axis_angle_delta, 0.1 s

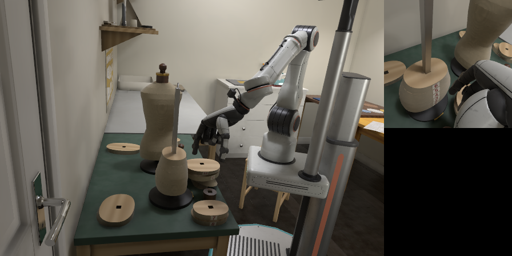R 341 323 198, 8 40 -91, 81 -56 -17, 76, tips 21 0 177, 21 133 178, 9 62 105, -14 57 94, -30 55 85. Base. Camera 231 1267 608, 17 -93 -32, -97 -21 8

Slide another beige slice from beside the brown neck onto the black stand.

position: -0.8 2.5 -2.9; rotation: -0.25 -0.02 -0.97 9.1; gripper: 7.6; thumb: 0.0 0.0 0.0; index: 0.1 0.0 0.0; middle: 0.0 0.0 0.0; ring: 0.0 0.0 0.0; little: 0.0 0.0 0.0
base: 0.0 0.0 0.0
